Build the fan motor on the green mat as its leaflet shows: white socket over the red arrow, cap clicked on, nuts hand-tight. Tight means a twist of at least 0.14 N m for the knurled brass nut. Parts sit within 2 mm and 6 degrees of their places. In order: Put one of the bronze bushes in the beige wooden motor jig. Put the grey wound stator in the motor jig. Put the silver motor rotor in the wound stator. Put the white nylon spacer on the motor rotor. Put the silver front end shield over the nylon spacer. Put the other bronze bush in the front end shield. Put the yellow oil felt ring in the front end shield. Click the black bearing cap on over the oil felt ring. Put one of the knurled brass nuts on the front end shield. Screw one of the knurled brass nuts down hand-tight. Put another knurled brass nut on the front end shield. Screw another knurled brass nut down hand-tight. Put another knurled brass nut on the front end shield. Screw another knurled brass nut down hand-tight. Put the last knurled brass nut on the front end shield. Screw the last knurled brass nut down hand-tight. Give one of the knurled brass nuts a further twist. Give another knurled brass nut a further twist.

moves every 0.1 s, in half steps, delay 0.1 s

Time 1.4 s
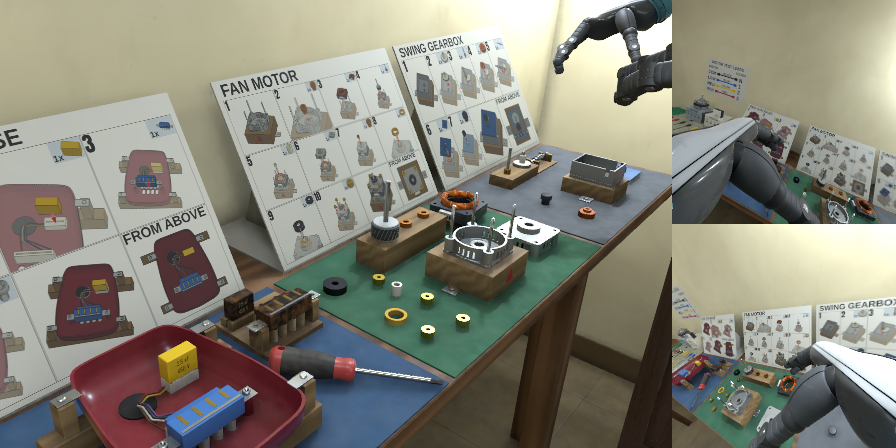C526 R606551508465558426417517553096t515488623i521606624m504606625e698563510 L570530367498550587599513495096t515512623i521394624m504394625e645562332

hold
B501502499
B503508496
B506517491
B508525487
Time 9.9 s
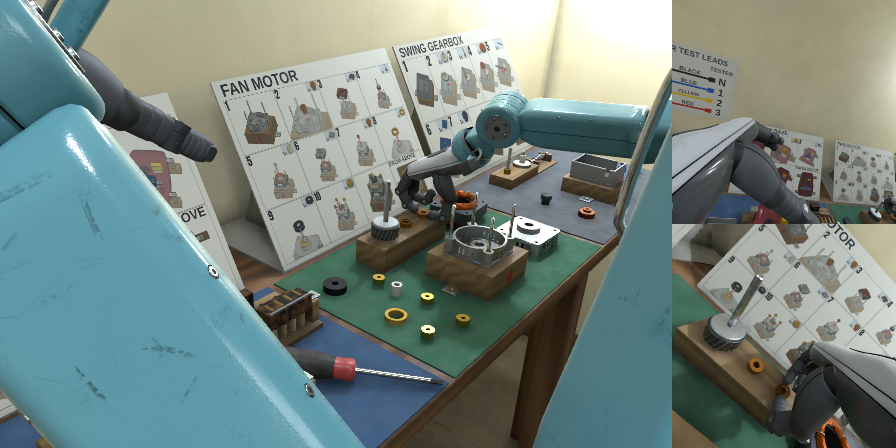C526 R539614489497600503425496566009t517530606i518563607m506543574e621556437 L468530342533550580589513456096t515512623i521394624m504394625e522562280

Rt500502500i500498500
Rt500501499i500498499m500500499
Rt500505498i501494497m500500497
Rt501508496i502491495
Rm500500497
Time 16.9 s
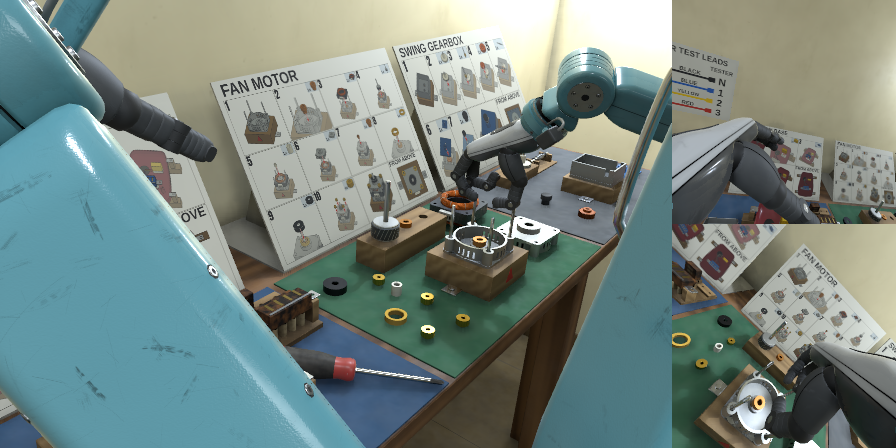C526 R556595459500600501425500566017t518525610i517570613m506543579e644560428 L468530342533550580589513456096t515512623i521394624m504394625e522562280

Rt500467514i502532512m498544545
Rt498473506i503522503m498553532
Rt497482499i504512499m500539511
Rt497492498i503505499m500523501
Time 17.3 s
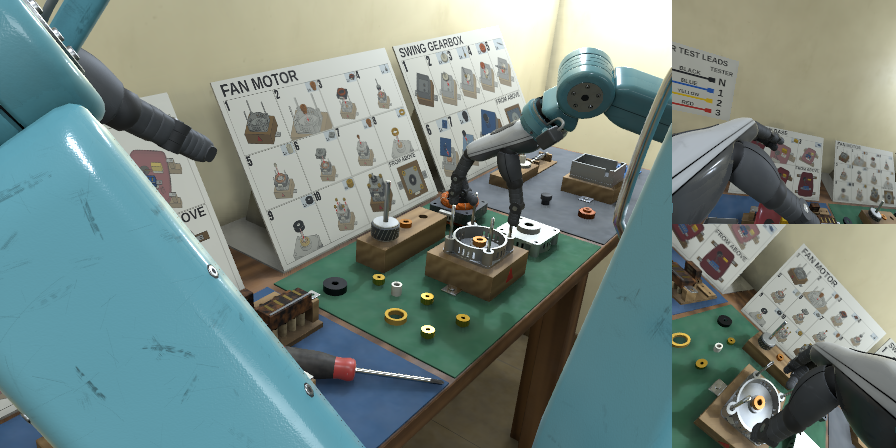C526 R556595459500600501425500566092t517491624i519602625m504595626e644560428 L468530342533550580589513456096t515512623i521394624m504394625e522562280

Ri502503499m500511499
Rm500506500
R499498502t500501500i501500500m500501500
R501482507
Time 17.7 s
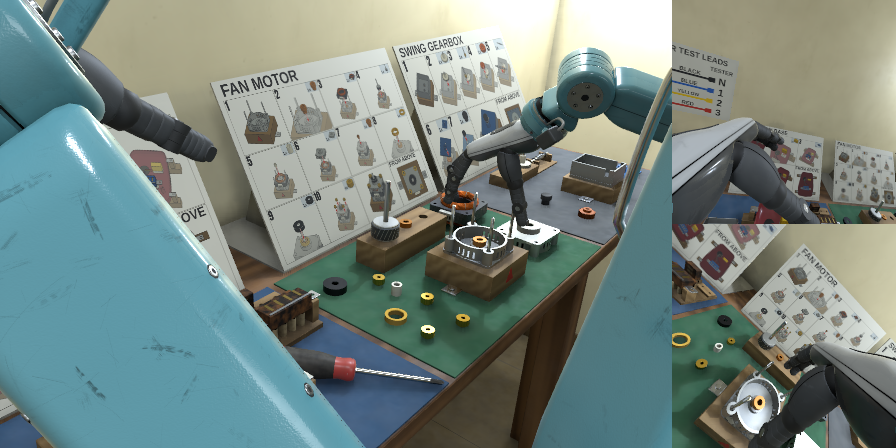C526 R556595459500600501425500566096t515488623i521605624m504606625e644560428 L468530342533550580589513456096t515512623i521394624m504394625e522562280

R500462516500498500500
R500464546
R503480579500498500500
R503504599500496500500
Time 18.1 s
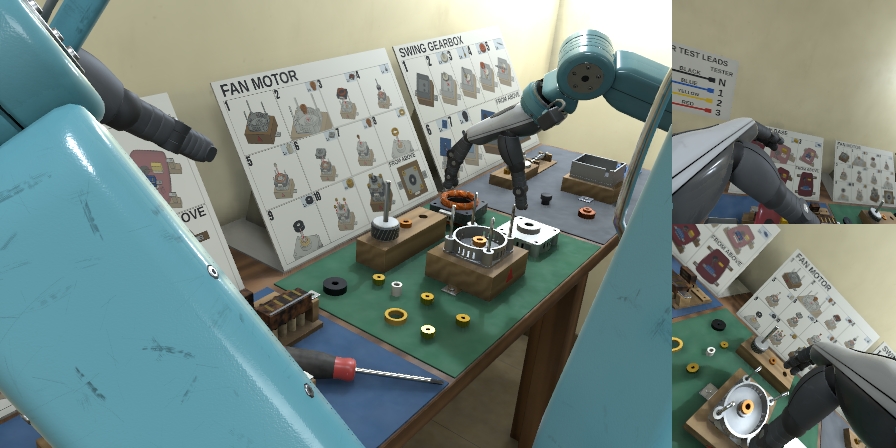C526 R556588469501600501424500565096t515489623i521605624m504605625e643557434 L468530342533550580589513456096t515512623i521394624m504394625e522562280

R504524607500496500500
R504536607500496500500
R504540602
R504540593499498502500
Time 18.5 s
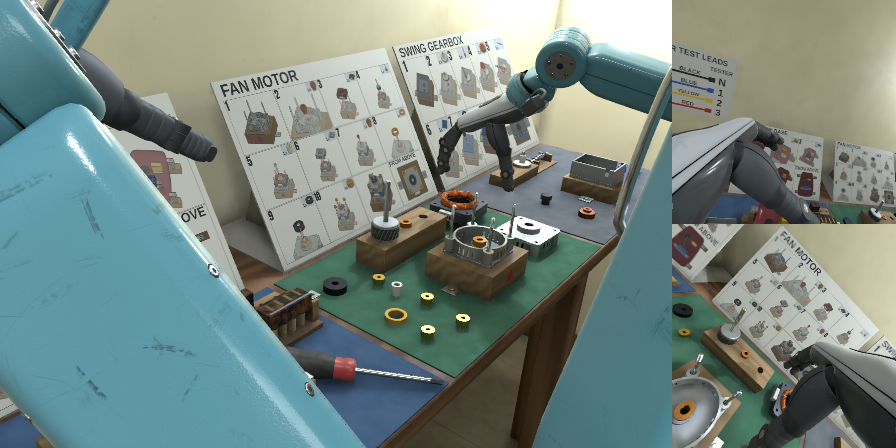C526 R557594488501600500422501563096t515489623i521605624m504605625e638552441 L468530342533550580589513456096t515512623i521394624m504394625e522562280

R503538583
R501534569502498501500
R501530553
R502526535502498501500
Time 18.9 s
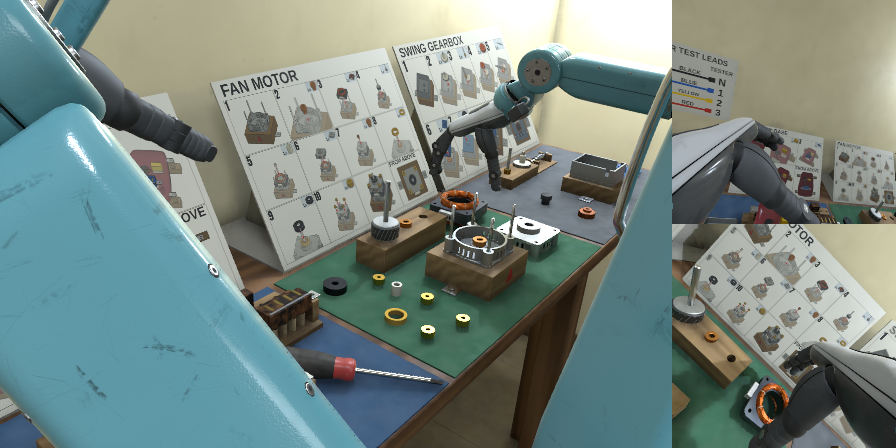C526 R557601505500600499421501562096t515489623i521605624m504605625e631548446 L468530342533550580589513456096t515512623i521394624m504394625e522562280

R501522519
R501514507
hold
R500502500
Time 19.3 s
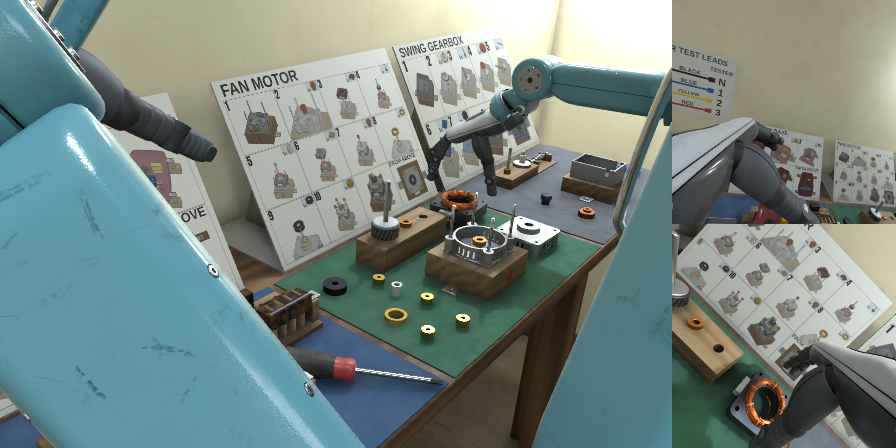C526 R557605509500600500421500561096t515489623i521605624m504605625e629548446 L468530342533550580589513456096t515512623i521394624m504394625e522562280

hold
hold
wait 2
R500520500
R500538500
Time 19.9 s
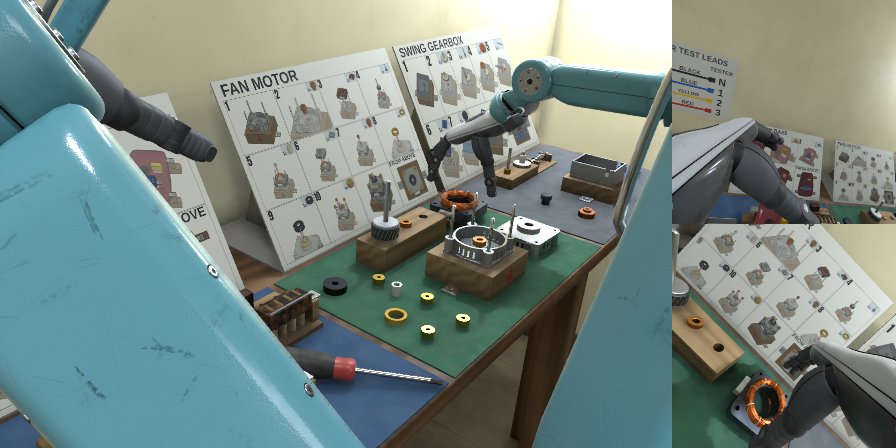C526 R557607509500600500421500561096t515489623i521605624m504605625e628548446 L468530342533550580589513456096t515512623i521394624m504394625e522562280

R498544499
R500540500
R500530500
R500520500
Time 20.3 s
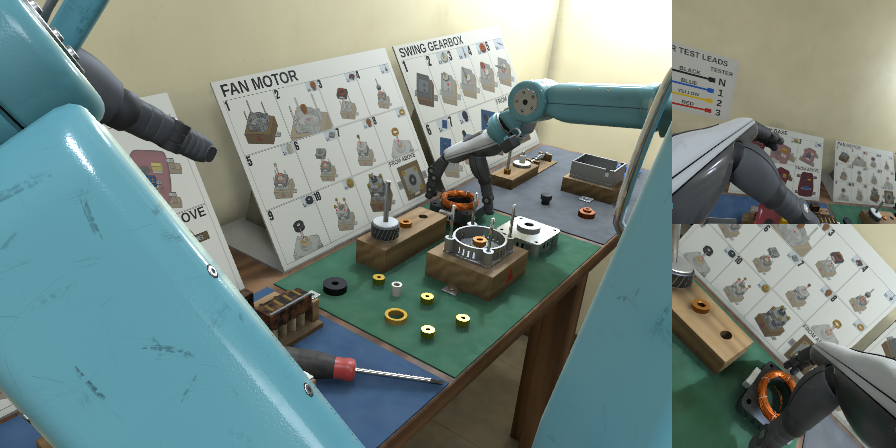C526 R557616509500600500421500561096t515489623i521605624m504605625e625549445 L468530342533550580589513456096t515512623i521394624m504394625e522562280

R499510502
hold
R500500500
hold
hold
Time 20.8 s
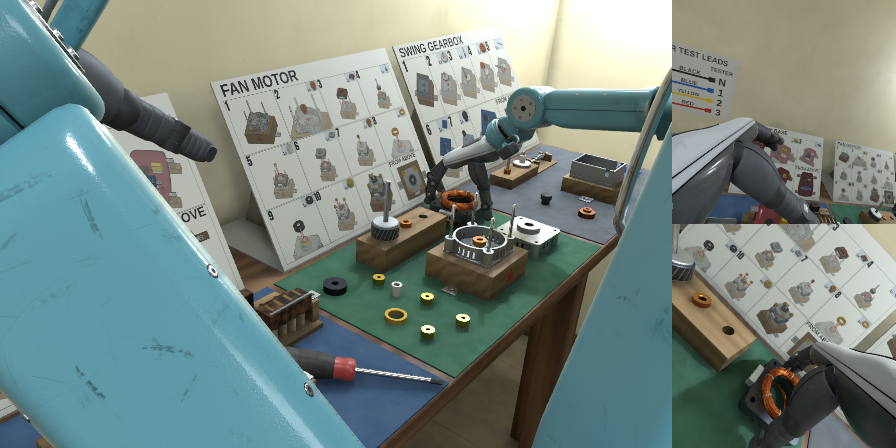C526 R557616509500600500421500561096t515489623i521605624m504605625e624549445 L468530342533550580589513456096t515512623i521394624m504394625e522562280

hold
Rt500509501i500491501m500495500
hold
Rt500508501m500495500
Rt500506500i500495500m500495500
Rt499506500i500495500m500495500
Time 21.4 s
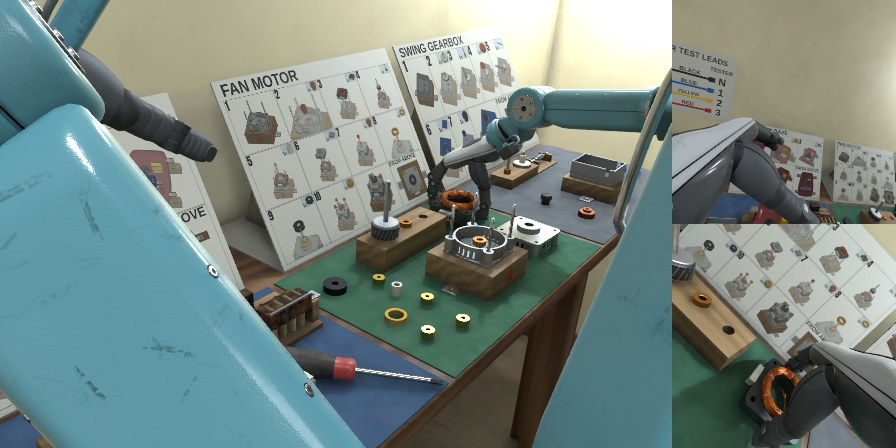C526 R557616509500600500421500561084t516498624i521595625m504600625e624549445 L468530342533550580589513456096t515512623i521394624m504394625e522562280

Rt500505500i500495500m500495500
Rt500501500i499500500m500495500
Rm500495500
Rm500495500
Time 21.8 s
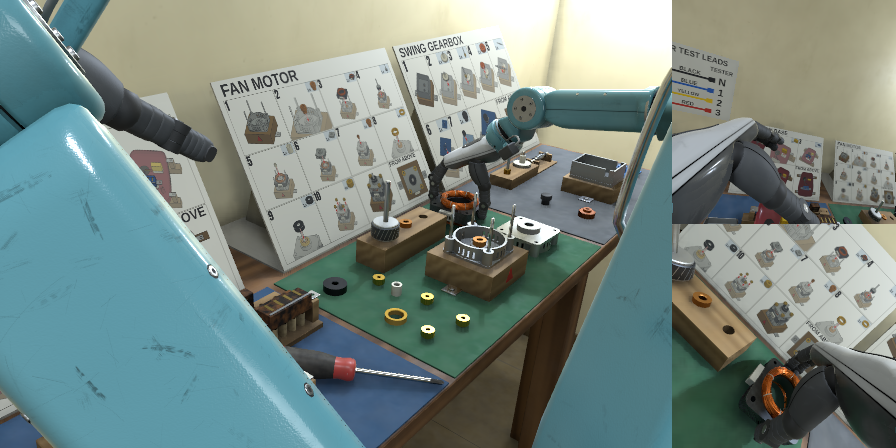C526 R557616509500600500421500561078t516500624i521594625m504593625e624549445 L468530342533550580589513456096t515512623i521394624m504394625e522562280

Rt500509501i500494501m500498500
Rt500524500i500485501m500494500
Rt501537496i500477499m500489499
Rt502539495i500475499m500487499
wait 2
R498476499500488500500
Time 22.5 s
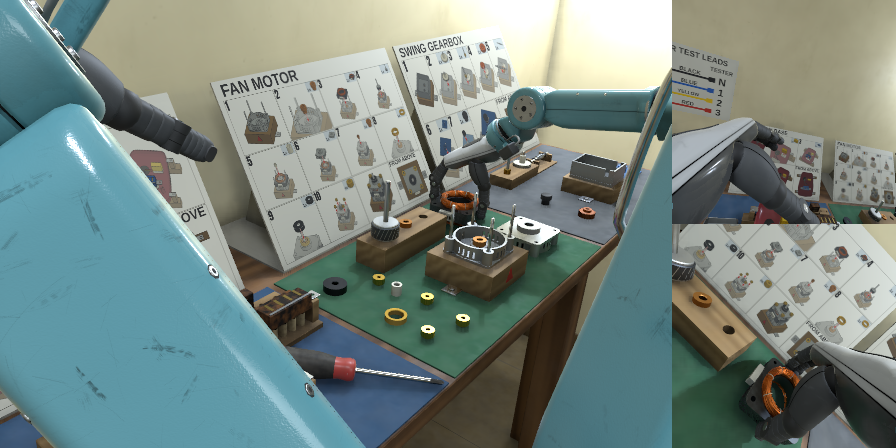C526 R557616509500600500421500561074t515503625i521592626m504592625e624549445 L468530342533550580589513456096t515512623i521394624m504394625e522562280

R497450496500474500500
R498422492502460501500
R499406477500448500500
R499404461500442500500
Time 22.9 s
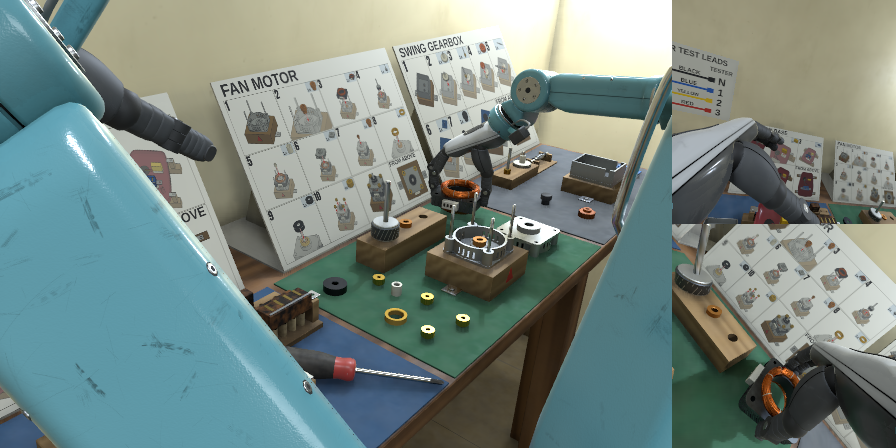C526 R557604506501600500408501538074t515504625i521592626m504593625e630545449 L468530343533550580589513456096t515512623i521394624m504394625e521562280

R497414446499440502500
R496430432499440502500
R495442420499440502500
R497454412498440499500
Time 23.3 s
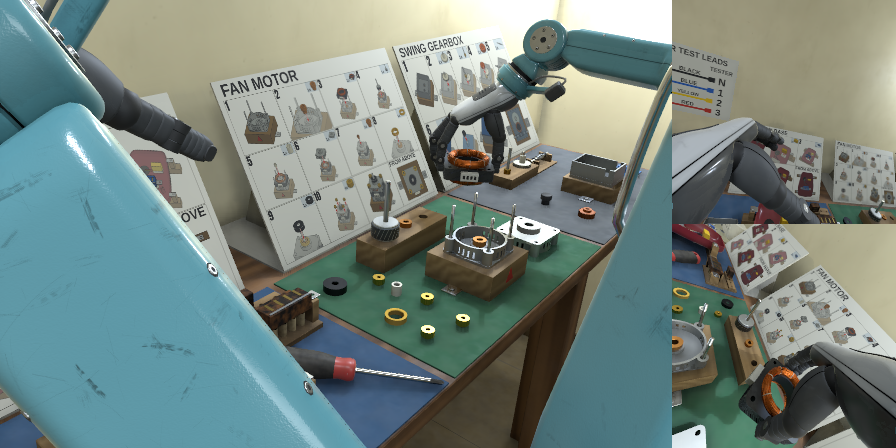C526 R557590495500600501400500501074t515504625i521592626m504593625e635542451 L468530343533550580589513456096t515512623i521394624m504394625e521562280

R498462408498440499500
R496468407497442501500
R496474407497442501500
R497482412500446500500
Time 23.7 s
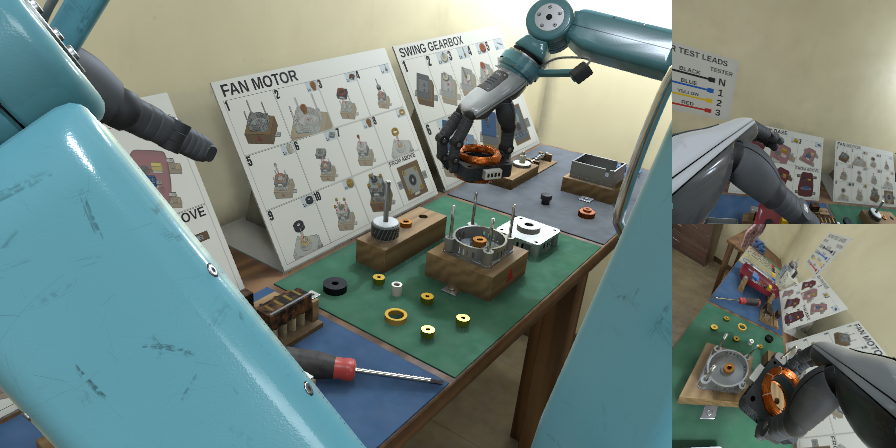C526 R556584476500600500409500459074t516504625i521592626m504593625e637542451 L468530343533550580589513456096t515512623i521394624m504394625e522562280

R497492421500452500500
R498508437497458501500
R496520457497466501500
R497524476500478500500
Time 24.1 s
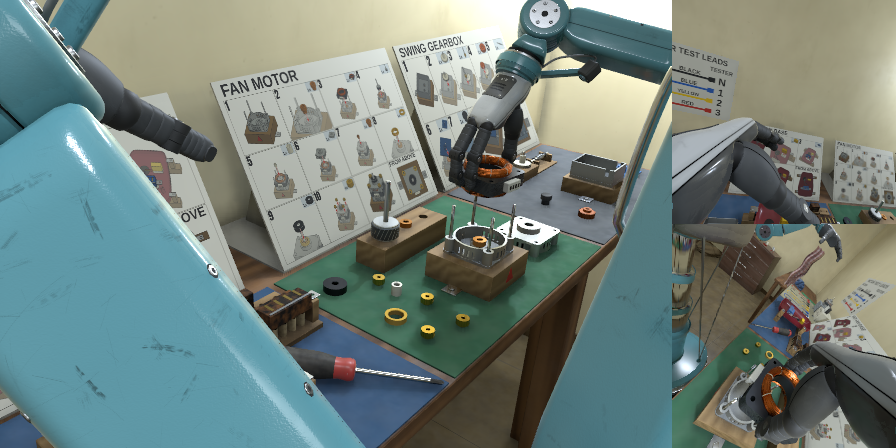C526 R556584461500600500428500431074t516504625i521592626m504593625e634543450 L468530342533550580589513456096t515512623i521394624m504394625e522562280

R500520491500488500500
R501510498500494500500
hold
hold
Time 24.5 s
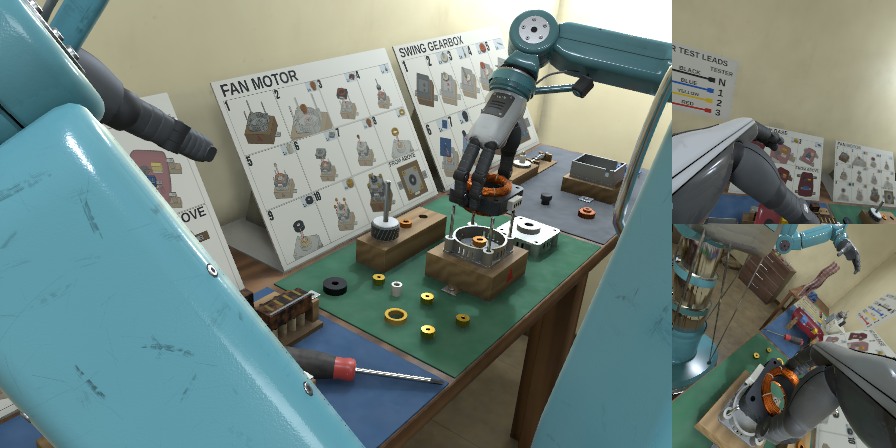C526 R556589459500600500434500425074t516504625i521592626m504593625e633544450 L468530343533550580589513456096t515512623i521394624m504394625e521562280

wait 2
R500498500
hold
R498500499
R498500499500502500500
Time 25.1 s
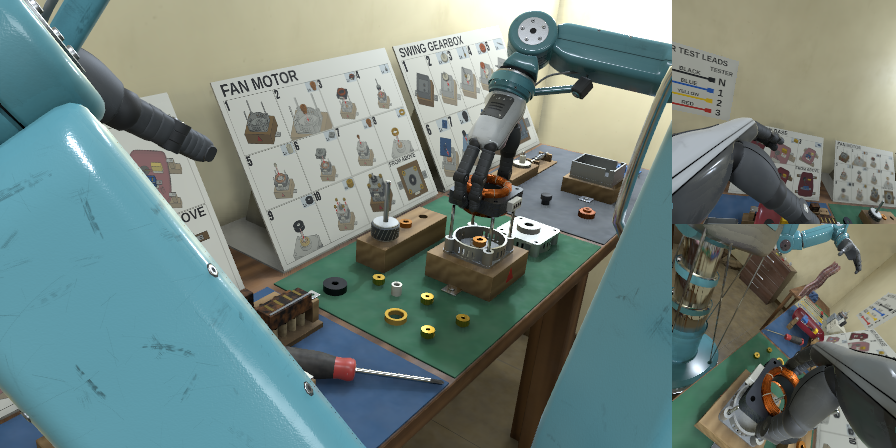C526 R556589459500600500434500425074t516504625i521592626m504593625e633544449 L468530343533550580589513456096t515512623i521394624m504394625e522562280

R501502498
R501504498
R500506500
R500508500
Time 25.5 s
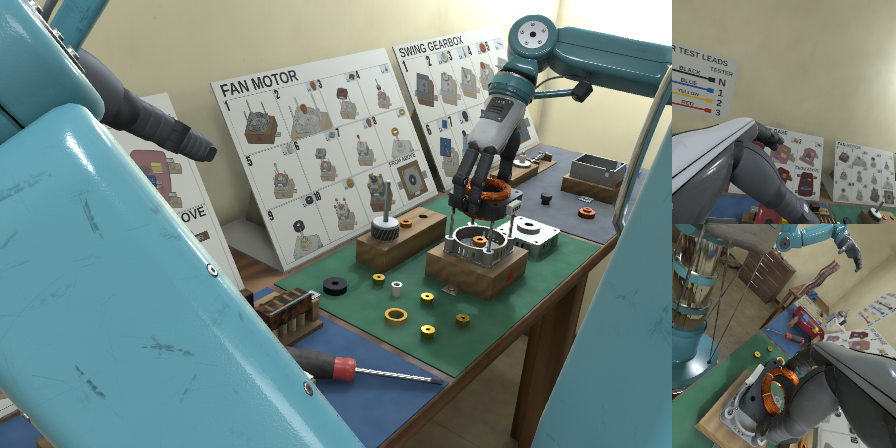C526 R556591459500600500433500425074t516504625i521592626m504593625e633545449 L468530342533550580589513456096t515512623i521394624m504394625e522562280

R501520498
R501532498
R500538500t503537494i498475498m501487499
R500538500
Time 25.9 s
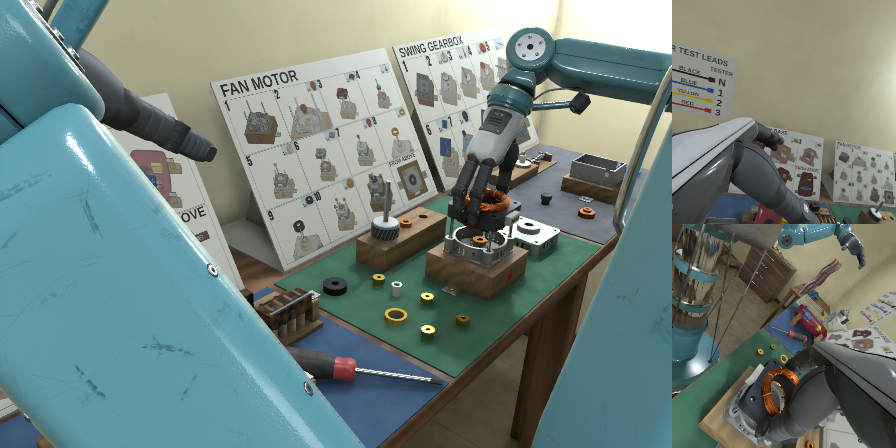C526 R556598459500600500433500425074t516504625i521592626m504593625e632547447 L468530342533550580589513456096t515512623i521394624m504394625e522562280

R500530500
R500520500
R501508498
hold
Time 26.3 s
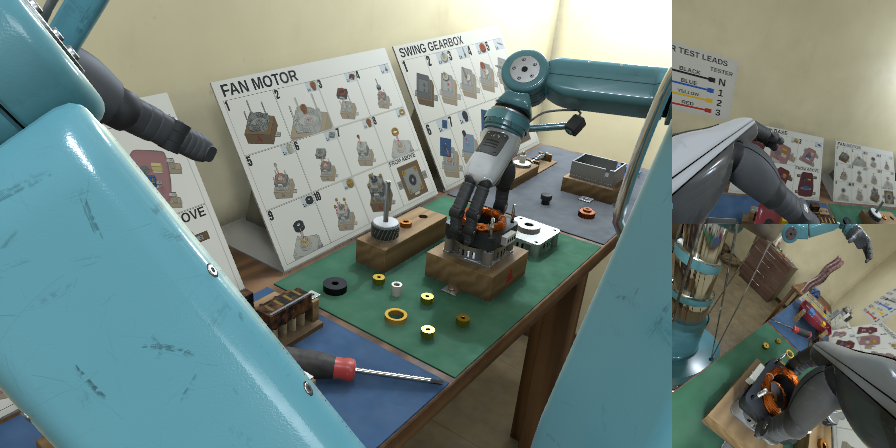C526 R556603459500600500433500425074t516504624i520592625m504592625e631548446 L468530343533550580589513456096t515512623i521394624m504394625e522562280

R500496500
hold
R500500500t501528498i500481500m500490500
Rt500510500i500494500m500497500
Rt500499500i500501500m500501500
Rt500499500i500501500m500501500
Rt500499500i500502500m500502500
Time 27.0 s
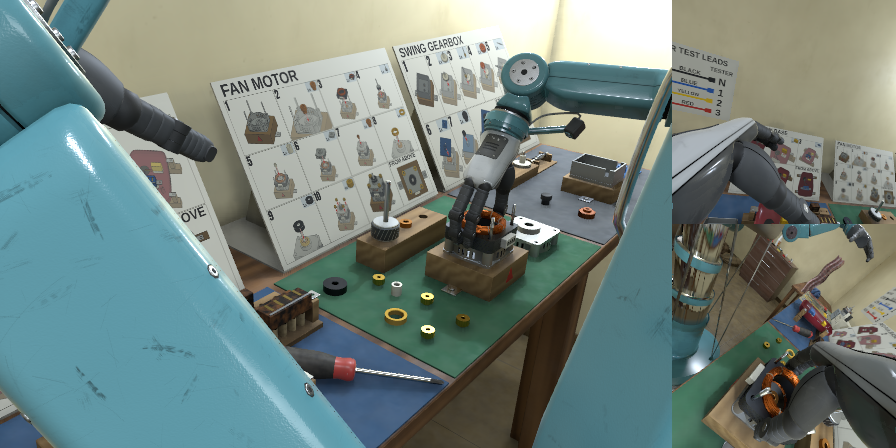C526 R556603459500600500433500426079t516500624i520595625m504595625e631548446 L468530342533550580589513456096t515512623i521394624m504394625e522562280

Rt500499500i500502500m500502500
Rt500494500i500505500m500506500
Rt499491500i500504501m500508500
Rt499493500i500505500m500505500
Rt499498500i500501500m500501500
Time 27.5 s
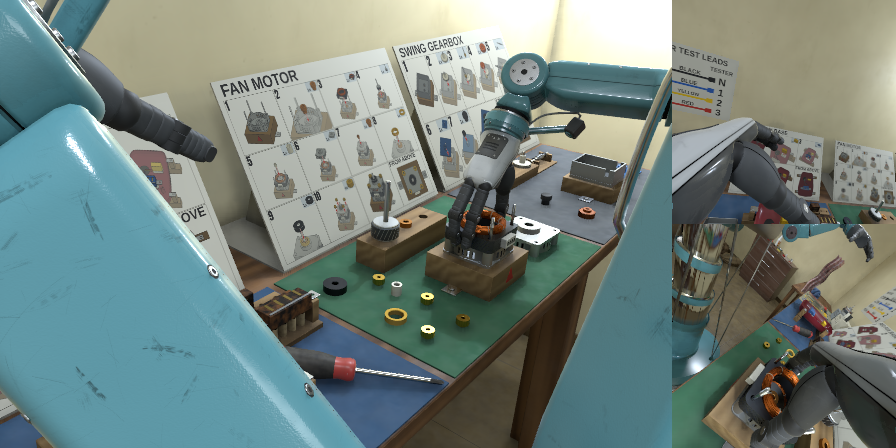C526 R556603459500600500433500426094t515492624i520600626m504602626e631548446 L468530342533550580589513456096t515512623i521394624m504394625e522562280

hold
Ri501500500
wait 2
R500478500
R500458500
